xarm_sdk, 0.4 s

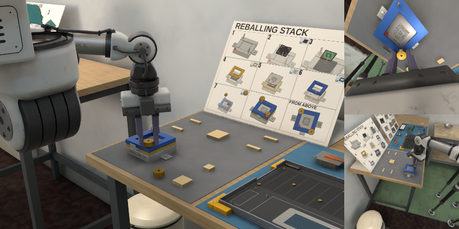R 502 270 56, 0 -1 -100, 97 -26 0, 24. Base. Camera 189 -650 471, 36 87 -34, 92 -40 -5
arm.set_servo_cartesian([502.4, 269.6, 55.7, -180.0, 0.5, 75.2])
arm.set_gripper_position(188)
base.move(0.0, 0.0, 0.0)

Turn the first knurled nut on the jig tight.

arm.set_servo_cartesian([502.2, 269.7, 55.7, -180.2, 0.4, 46.5])
arm.set_gripper_position(0)
base.move(-0.1, 0.2, 0.0)
